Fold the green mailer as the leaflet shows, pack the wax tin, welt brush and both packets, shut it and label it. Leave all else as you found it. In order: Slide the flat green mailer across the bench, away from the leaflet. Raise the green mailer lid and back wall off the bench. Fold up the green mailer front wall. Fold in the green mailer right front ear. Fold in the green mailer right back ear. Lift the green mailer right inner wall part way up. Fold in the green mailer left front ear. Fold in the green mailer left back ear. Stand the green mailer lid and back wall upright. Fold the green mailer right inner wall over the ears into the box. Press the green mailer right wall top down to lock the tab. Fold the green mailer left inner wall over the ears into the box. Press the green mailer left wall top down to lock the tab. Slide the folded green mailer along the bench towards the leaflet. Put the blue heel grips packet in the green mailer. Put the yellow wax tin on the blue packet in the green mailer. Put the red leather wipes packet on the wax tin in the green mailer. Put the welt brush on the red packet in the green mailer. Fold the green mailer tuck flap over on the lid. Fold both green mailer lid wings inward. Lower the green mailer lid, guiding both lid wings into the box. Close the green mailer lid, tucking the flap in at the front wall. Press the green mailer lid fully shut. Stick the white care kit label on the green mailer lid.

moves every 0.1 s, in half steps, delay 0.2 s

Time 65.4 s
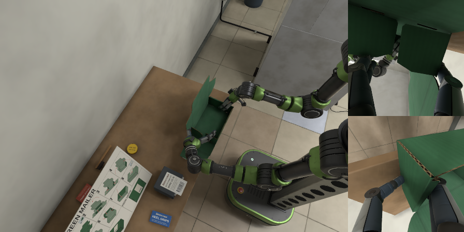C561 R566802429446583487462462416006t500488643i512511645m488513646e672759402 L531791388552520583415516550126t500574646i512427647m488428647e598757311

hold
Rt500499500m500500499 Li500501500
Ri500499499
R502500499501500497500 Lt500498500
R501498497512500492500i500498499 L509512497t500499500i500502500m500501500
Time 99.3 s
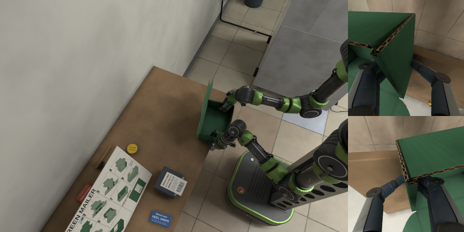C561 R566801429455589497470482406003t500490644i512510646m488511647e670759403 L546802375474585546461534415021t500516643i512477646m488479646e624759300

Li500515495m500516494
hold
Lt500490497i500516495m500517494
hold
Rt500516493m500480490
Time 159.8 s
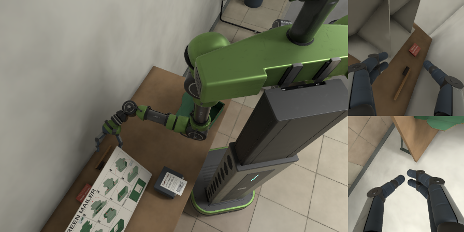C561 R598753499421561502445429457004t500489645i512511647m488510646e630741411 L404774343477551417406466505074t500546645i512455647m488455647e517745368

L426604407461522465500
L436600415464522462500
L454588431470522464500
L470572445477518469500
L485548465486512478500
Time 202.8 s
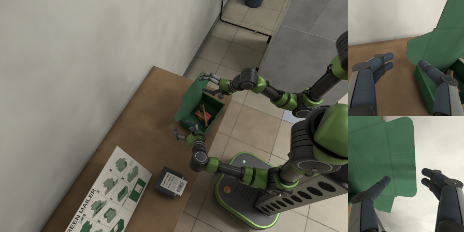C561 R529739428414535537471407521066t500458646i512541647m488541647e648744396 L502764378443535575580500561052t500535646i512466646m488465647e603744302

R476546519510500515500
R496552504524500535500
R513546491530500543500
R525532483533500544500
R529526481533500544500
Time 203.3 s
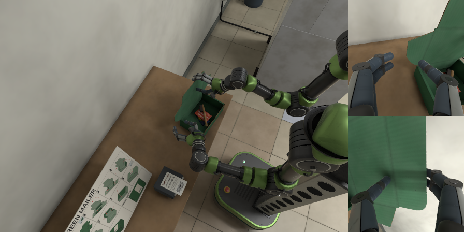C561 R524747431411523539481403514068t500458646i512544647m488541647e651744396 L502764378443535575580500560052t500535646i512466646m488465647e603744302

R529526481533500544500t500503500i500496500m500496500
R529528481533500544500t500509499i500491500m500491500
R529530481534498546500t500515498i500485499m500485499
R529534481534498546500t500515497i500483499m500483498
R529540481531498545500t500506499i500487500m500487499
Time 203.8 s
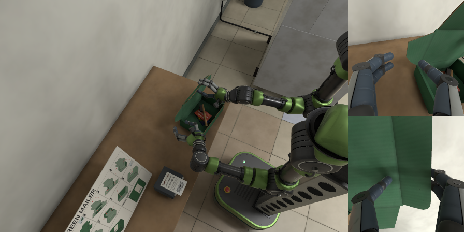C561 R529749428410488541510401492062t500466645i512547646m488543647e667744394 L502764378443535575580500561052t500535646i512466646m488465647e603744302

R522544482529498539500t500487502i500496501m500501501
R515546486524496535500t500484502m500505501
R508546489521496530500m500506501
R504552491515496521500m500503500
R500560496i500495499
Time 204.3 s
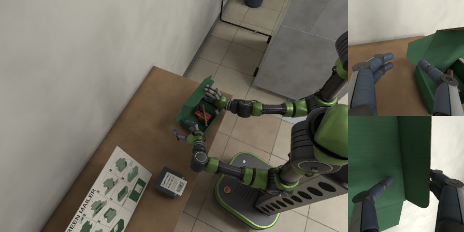C561 R533757425418456535536411472067t500459645i512545647m488543647e669744394 L502764378443535575580500561052t500535646i512466646m488465647e603744302

R498552496503496505500
Ri500494499m500499500
R499494498i500493500m500498500
R500456500i500492500m500497500
R501434502497502495500i500492500m500497500
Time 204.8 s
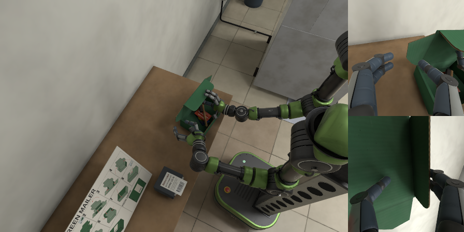C561 R533764425419452533540413471069t500458645i512544646m488544647e665744394 L502764379443535575580500560052t500535646i512466646m488465647e603744302

R503432501492502488500i500492499
R505438497487500482500
R506444495484500477500
R517444485479498470500i500499500
R535444471472498462500i500502501
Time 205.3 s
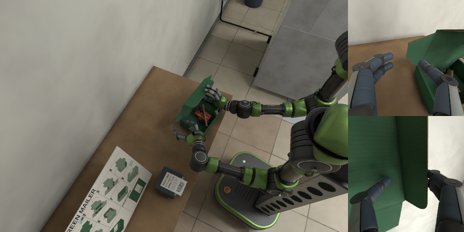C561 R533752426416460537532409476064t500458645i512536646m488541647e670744394 L502764378443535575580500561052t500535646i512466646m488465647e603744302

R537456466474496466500i500504501
R528472471i500504501
R514486484492496488500i500503500
R505496493
hold
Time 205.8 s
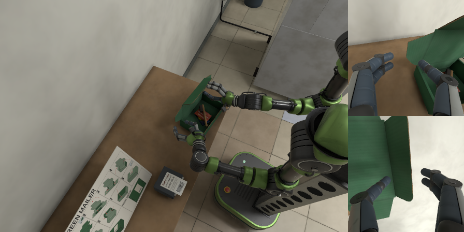C561 R538745421410482540515402489065t500458645i512540647m488541647e676742394 L502764378443535575580500560052t500535646i512466646m488465647e603744302

R502500499
R504500498498500501500t500502500i500498500m500498500
R521508503482504500500t500505500i500495500m500495500 L508500512502500504500
R549518509456508497500 L514502529505500506500
R565530519435510499500t500505500i500495500m500495500 L520504537506500508500
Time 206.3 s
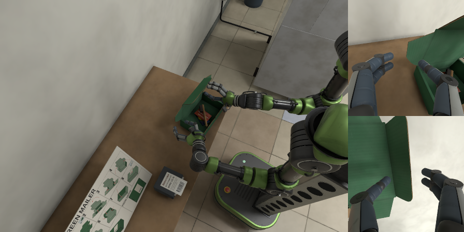C561 R538745421410484540514401492063t500460645i512539647m488540647e677742394 L502764379443535575580500561052t500535646i512466646m488465647e603744302

R565534528424512500500t500505500i500496500 L520504535
R554536536419512503500t500501500i500499500m500499500 L515502526503500505500
R539536543418514505500t500501500i500499500m500499500
R527536549417514508500
R519534555417514512500
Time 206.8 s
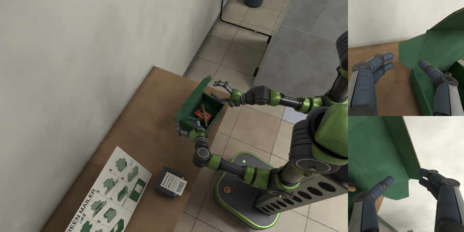C561 R549753427413507549515409538053t500465645i512535647m488535647e684740389 L505765385442530576580502561052t500535646i512466646m488465647e604744301

R515532557418512514500
R511530559418510519500
R511526559419510522500
R511524562419510527500
R509522558424506527500
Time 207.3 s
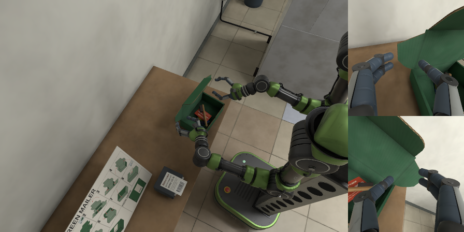C561 R552760439416526547527445579053t500465645i512534647m488535647e678741382 L505765385442530576580502561052t500535646i512466646m488465647e604744301

R505520555429504528500
R501516547442500527500
R498512537455498522500
R496506524470496517500
hold
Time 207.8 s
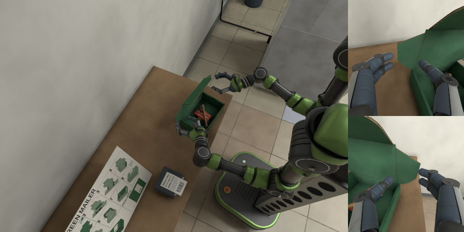C561 R553765449411530535534493594053t500465645i512534647m488535647e668743383 L505765385442530576580502561052t500535646i512466646m488465647e604744301

hold
hold
hold
hold
R484498512499490498500 L487498513500508500500
R467496523498480496500 L470496526499518498500
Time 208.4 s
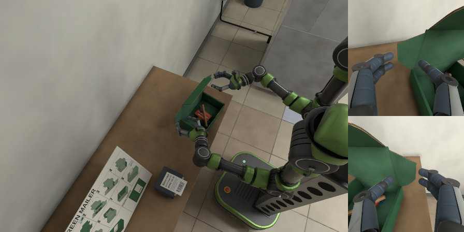C561 R552765450410529532533499594053t500465645i512534647m488535647e666744385 L505765385442530576580502561052t500535646i512466646m488465647e604744301

R451494531498476496500 L459494538499522498500
R443496528 L459496547
R445498503499506498500 L483498551499492498500
R455498473500532500500 L514498551499466498500t500499500
R477498453500560500500t500505499i500496499m500496499 L537498535500438500500t500495499i500503500m500503500
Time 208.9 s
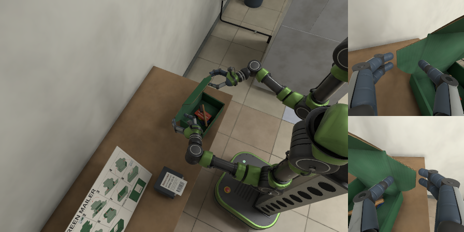C561 R544765455408531522523499597053t500465645i512534647m488535647e657745394 L499765392449531581585501553052t500535646i512466646m488465647e593745305

R498498452498578501500t500503500i500497500m500496500 L546498515502422499500t500496500m500501500
R510496462498574501500t500506499i500495499m500495499 L539496503502426499500t500494498i500505499m500506499
R509494469496562502500t500514497i500488498m500487498 L531494500503438496500t500486496i500511498m500515497
R504494476496550502500t500522493i500481495m500479495 L522494505503450496500t500478493i500518496m500523495
R501494479496542500500t500515495i500486497m500484496 L521496505501458497500t500485495i500513497m500519496
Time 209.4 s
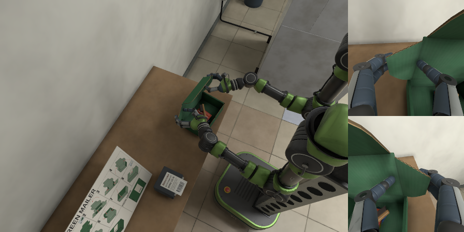C561 R541765448426533559562499578042t500473644i512531646m488532646e669744388 L504765396420533551554501584042t500527644i512471646m488465646e603743295

R499494480496534502500t500488503i500507502m500504501 L519492506501466497500t500513504i500493502m500499501
R502492486499522503500t500482506i500512504m500510503 L515492504504478498500t500522506i500486503m500491503
R502492490m500511503 Lt500517505i500485503m500490503
Rm500506502 Li500495501m500494502
Li500501500
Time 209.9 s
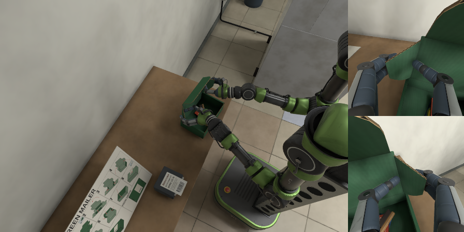C561 R541765446440535572577500564041t500472645i512529646m488531647e671743390 L507765397412535534536500593042t500529645i512471646m488470647e601743293

Lm500499500
Rm500499500 Lm500501499
R502500499500498500500t500497500i500502499m500500499 L501500497500502500500t500503500i500499500m500500499
R502500504502490499500m500499499 L496500496500510500500t500504500m500501499
R503502510503478501500t500496500 L490500494499522503500
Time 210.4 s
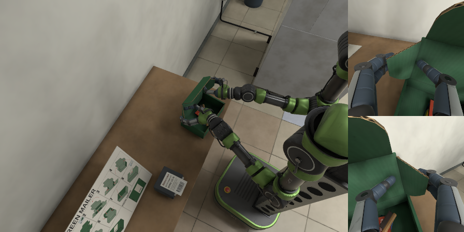C561 R541765446440534573578501563048t500469645i512532647m488535648e671743390 L507765397412534533535499594048t500532646i512469647m488465647e601743293

R501500515504468503500m500498499 L486500494500530504500m500502499
R499498516504464504500m500498499 L484498495502536508500m500502499
R499496512503472505500t500503499i500498500m500497499 L489496496503528505500t500497499i500502499m500503499
R498494501501494502500t500514497i500490499m500489498 L497494499504506503500t500487497i500510498m500509498
R500496491497516499500t500524493i500483496m500482496 L508496503501484497500t500478494i500517496m500516497
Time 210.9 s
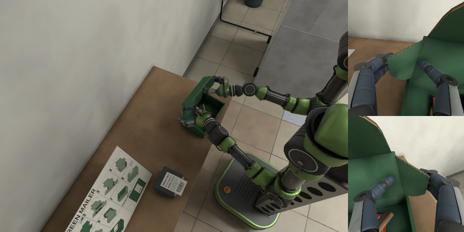C561 R541765448429533563566500575051t500465645i512533646m488534646e670743388 L505765397418533547549500587051t500535646i512468647m488466646e603743294

R500496482496530497500t500523493i500482496m500481496 L515498504498470496500t500479493i500516496m500518496
R501496479497536499500t500491503i500506502m500504502 L520496504500464496500t500508503i500493502m500497502
R500494482498528501500i500513504m500510503 L516494505501472497500i500486504m500491503
Rm500512503 Li500484504m500488503
Rm500507501 Li500494501m500493501
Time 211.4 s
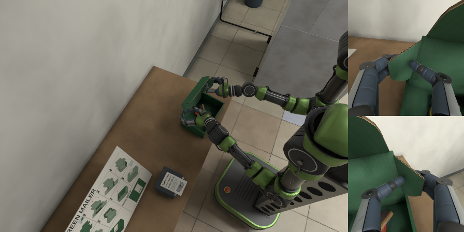C561 R541765446437535570574500567026t500480643i512523645m488525646e670743390 L506765397414535537539500592028t500521643i512477645m488475646e601743293

Rm500503500 Lt500505500i500500499
Rt500498500i500500499m500500499 L504496498t500504500m500499500
Ri500499499m500498500 Li500502499m500501499
Ri500498499m500497500 Li500501500m500503499
Rm500497500 Lm500504499
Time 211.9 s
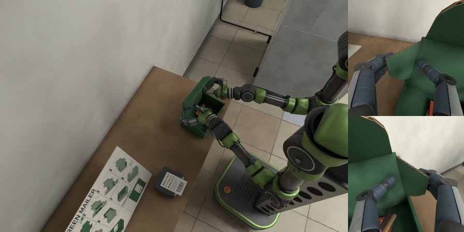C561 R541765445440534573577501563047t500469645i512532647m488535647e671743391 L507765397412535533535499594048t500532645i512469646m488465648e601743293

Rt500499500m500496499 Lm500504499
Lm500505499
Ri500498500m500496499 L502498499m500505499
Rm500496499 Lt500501501m500506499
Ri500499500m500496500
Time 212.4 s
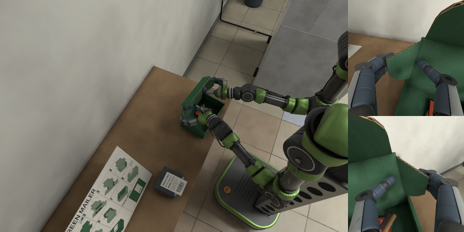C561 R541765445440534573577501563047t500468645i512531646m488533647e670743391 L507765397412535533535499594047t500532645i512470647m488466647e601743293

Rt500501500m500496500 Lm500506500
Rm500496500
Lt500499500
Rm500496500 Lm500505499
Rt500501500i500499500m500497500 Lt500497499i500502500m500504499
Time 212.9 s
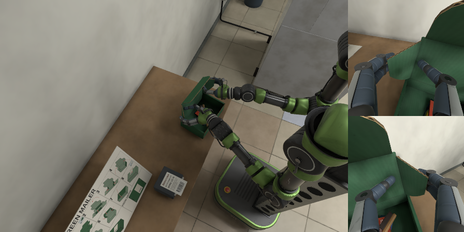C561 R541765445440534573577501563045t500469645i512530646m488531647e671743391 L507765397412535533535499594046t500533646i512470647m488469647e601743293

R508498498495494494500t500502500m500498500 L508498498497506495500i500501500m500503499
R514498493488484488500t500505499i500496500m500495499 L520498499493516486500t500494498i500504499m500505499
R518498487484478486500t500509498i500494499m500493498 L528498497490520480500t500491498i500506499m500508499
R517496480484478486500t500511497i500492498m500490498 L532498497490520480500t500489497i500508498m500510498
R513496478487484487500t500507498i500494499m500492499 L530498498491514482500t500493498m500508498
R510496479487492487500t500504499i500496499m500493499 L524498499491508482500t500496499m500507498
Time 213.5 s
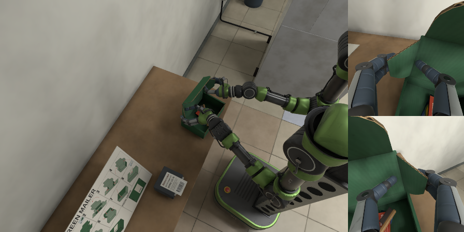C561 R543765444437542566572500569035t500475644i512526646m488529646e671743389 L509765397417542538541500591035t500525644i512474646m488471646e602743292

R506500481487494487500t500501500i500499500m500495499 L518500500491506482500t500499500i500501500m500505499
R503498483487496487500i500499500m500494499 L516498501491504482500m500505499
R502500486488496486500t500499500i500500501m500495499 L514500502492504484500t500501500
R502500486489498487500t500500499i500499500 L514500502493502486500t500499500
R503500487490498489500t500499500i500500499 L513500500494502487500t500501500
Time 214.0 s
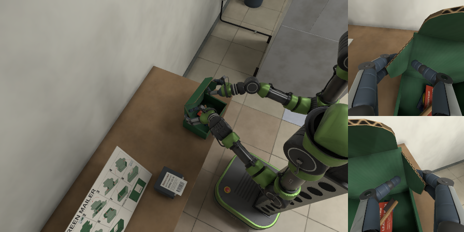C561 R544765441438553557568500573027t500481643i512522645m488527646e670743389 L513765397425554540547500588026t500520643i512478645m488474646e601743293

R504500489490498489500t500501500i500499499 L513500500494504487500t500499500
R506500490491496491500t500500501 L511500499495504489500t500501500
R505502493491498491500t500501500 L507502496495502489500t500499500
R505502493495496494500t500499500 L505502497496502493500t500501500
R501502493500494500500t500501500i500498500m500495499 L506502499500506500500t500499500i500501500m500506499
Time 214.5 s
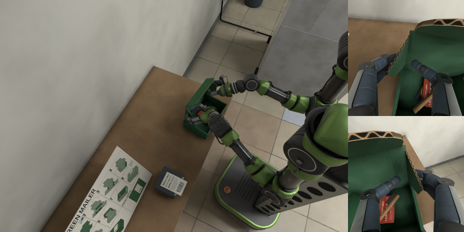C561 R545766439441561552566500575027t500480643i512522645m488526646e668744390 L516766397431561539549500587027t500520643i512478645m488474646e600744295

R501502493504494503500t500501500 L507502501502506504500t500499500
Rt500507499i500493499m500489498 Lt500494499i500506499m500511498
R501500497i500492499 Lt500494499i500506499m500511498
Rt500506499i500492499m500490498 Lt500494499i500506499m500510498
Rt500505499i500492499m500492498 Lt500495499i500506499m500509498
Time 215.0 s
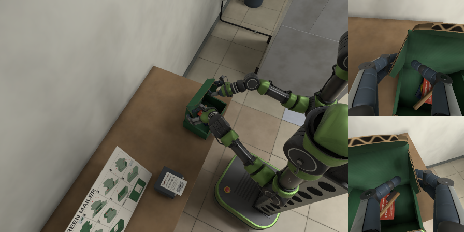C561 R545766438440562550564500577020t500484642i512520645m488522646e669744390 L517766397433562540552500586020t500517642i512481645m488477645e601743295

Rt500504499i500493499m500493498 Lt500496499i500506499m500508498
Rt500504499i500493498m500493498 Lt500497500m500508499
Rt500503500i500493499m500494499 Lt500497500i500505499m500507499
Rt500503500m500495499 Lt500497500i500505499m500506499
Rt500503500i500494499m500495499 Lt500497500m500506499
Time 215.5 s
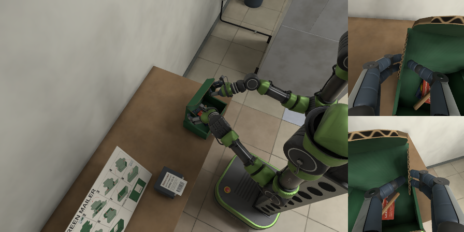C561 R545766438439562550564500577005t500491641i512514645m488513644e669744390 L517766397433562541552500586006t500510641i512487644m488486644e601743295

Rt500503499i500493498m500495499 Lt500497499i500505499m500506499
Ri500493498m500495499 Li500505499
Rt500503499i500493498m500495499 Lt500497499i500505499m500505499
hold
Ri500493498 Li500505499m500505499
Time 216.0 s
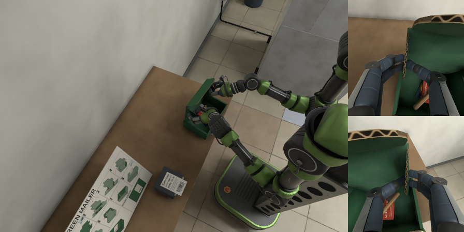C561 R545766438439562550564500577000t500494641i512512645m488510644e669744390 L517766397433562541552500586000t500507641i512490644m488490644e601743295

R506504495501496502500m500495499 L505502497502502504500
R514510488503492505500t500503499 L513508491505506506500t500497499
R522518482506486508500t500504499i500492497 L522516487507510510500t500496499i500506498m500506498
R528524479508484512500m500495498 L527520482508512512500
R530526479509484513500 L529524481508512512500
R528528479509486513500t500505498i500491497 L529526481508512512500
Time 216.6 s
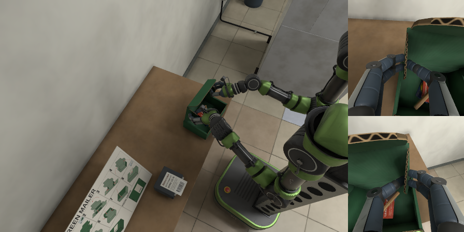C561 R548767436434558548559500581000t500494642i512512645m488509645e673743387 L519768396432558545555500583000t500507642i512490645m488491645e604743291

R526532480509488513500 L528530484509510513500i500507498
R524534481509490513500 L528532484510508515500t500495498
R522538482509492513500 L526534485512508514500
R521540485509492513500 L523536484511508513500
R520540486509492513500 L519538484511506513500
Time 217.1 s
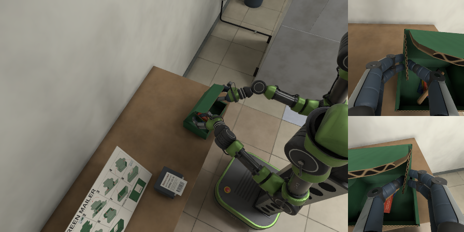C561 R553772432425548546553500585000t500494642i512513645m488509645e680741383 L525772393430548553561500580000t500507642i512489645m488491645e610740285

R519542488509492513500 L517540485509506513500m500504499
R517542489509492513500 L515542486509506513500
R516544492508494512500 L513542487508506512500
R513538496505496511500m500497499 L508536489507504510500
R509526500504500507500 L504524491505500506500
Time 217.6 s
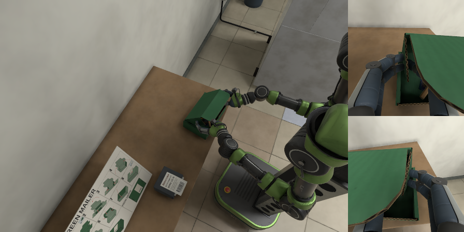C561 R556779430419537545549500587000t500493642i512513645m488508644e684739380 L528779390429537559564500577000t500507642i512489645m488491645e614739282

R506516504502502504500 L500514491502496504500i500509497m500505498
R504508504500504500500m500496499 L496508493500494500500
R504506504501506497500i500491498 L496506493m500506498
Rt500506497 Lt500494498i500507498
Rm500495498 L499504498500498500500
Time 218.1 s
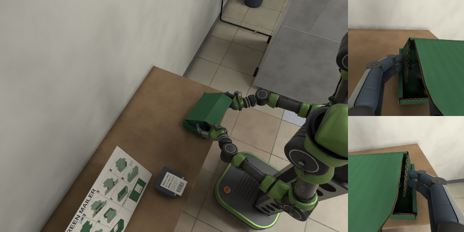C561 R558782431418534547550501587000t500493642i512511645m488509645e684739379 L528781388427534559563500578000t500507642i512491645m488491645e614738281

R500504500500500500500t500507497m500494498
R500502500 Lt500493497m500507497
hold
hold
hold
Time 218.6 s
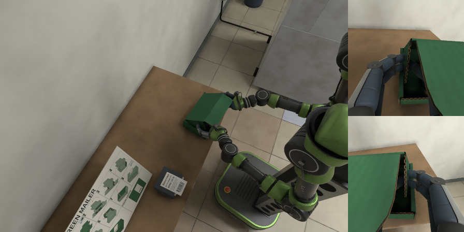C561 R558782431419534547551500586000t500494642i512511646m488509645e685739379 L528782388426534558562500578000t500507643i512491645m488491646e614738281

Lt500496499i500503499m500504499
Lt500501500i500501500m500501500
Lt500502500i500498500m500498500
Lt500503500i500497500m500497500
Lt500503500i500496500m500496500
hold
Lt500503500m500497500
Lt500504502i500498501
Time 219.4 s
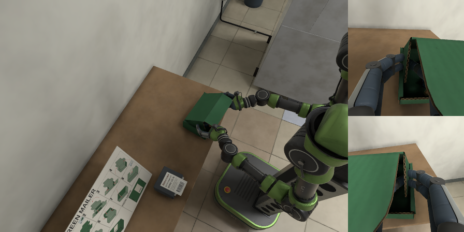C561 R558782431419534547551500586000t500494642i512510646m488509645e684739379 L528782388426534558562500578006t500510643i512488645m488487646e614738281

Lt500505502i500498501m500498500
Lt500504502i500498501
L515496486t500503501i500498501
L546494462
L558488446493504508500t500509500i500491500m500491500
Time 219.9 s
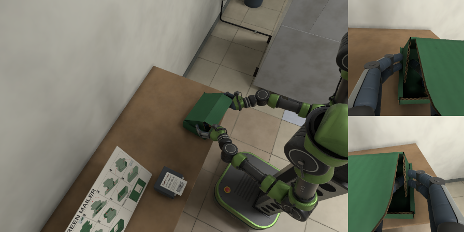C561 R558782431419534547551500586000t500494642i512510646m488509645e684739379 L528782388426534558562500579014t500516645i512485646m488484646e615738280

Ri500494498m500493497 L549482446480512523500t500517500i500483500m500483500
L529478454470518537500t500524500i500476500m500476500
L510480462463520547500t500526500i500474500m500474500
L496484466461520551500m500481500
L488488468460518554500
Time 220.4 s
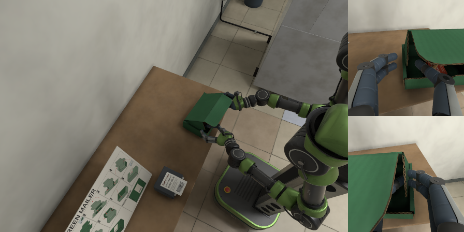C561 R558782431419534547551500586000t500494642i512510646m488509645e684739379 L536779378426530560566520572061t500540646i512462647m488462647e623733273

L483488470461516555500
L479488472461514557500i500498500
L475488477464514558500
L475488481464514558500
L473490487467514559500
